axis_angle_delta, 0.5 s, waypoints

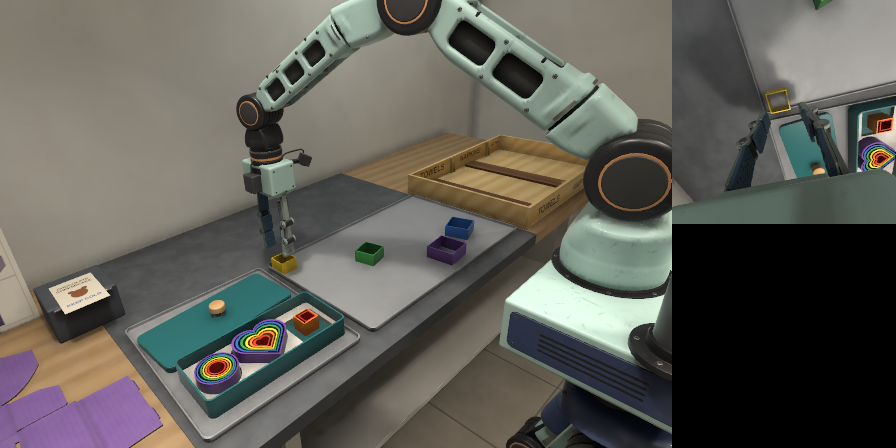R 607 164 81, -1 0 -100, -100 -2 1, 52. Base. Camera -110 632 535, 67 -60 -44, -68 -73 -6

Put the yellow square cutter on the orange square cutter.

position: 1.0 -1.4 -0.7; rotation: -0.20 -0.24 -0.95 2.3
